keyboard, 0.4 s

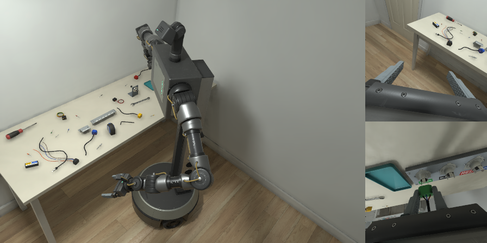R -40 1335 2016, 49 76 -43, 67 -1 74, 31. L -232 1282 852, -80 55 24, 27 -3 96, 110. Base. Camera 1404, 8 67 74, 99 -12 0

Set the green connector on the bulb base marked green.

R> f2 x31
